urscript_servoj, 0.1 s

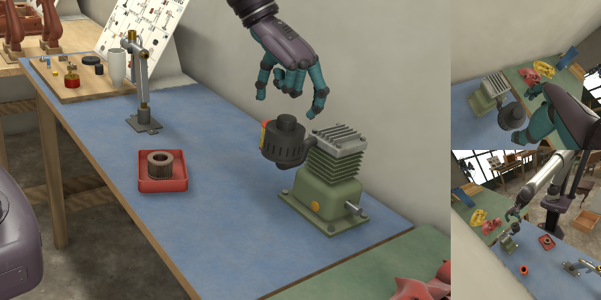R joints -40 26 -51 95 -15 50 74, 555 -91 224, 4 2 -100, 34 -94 -1, 79, tips 15 0 124, 24 93 125, 6 94 126, -10 40 65, -22 39 59. Torso joints 647. Camera 11 -554 507, 59 65 -48, 77 -63 8
servoj([-0.6925, 0.4544, -0.8947, 1.6640, -0.2633, 0.8693, 1.2922])
rq_move(46)
set_thumb([0.015, 0.000, 0.124])
set_index([0.024, 0.093, 0.125])
set_middle([0.006, 0.094, 0.126])
set_ring([-0.010, 0.040, 0.065])
set_little([-0.022, 0.039, 0.059])
set_torso([0.647])

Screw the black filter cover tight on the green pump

servoj([-0.7617, 0.3076, -0.9562, 1.7275, -0.2580, 0.8704, 1.4097])
rq_move(47)
set_index([0.024, 0.094, 0.125])
set_ring([-0.010, 0.040, 0.066])
set_little([-0.021, 0.039, 0.060])
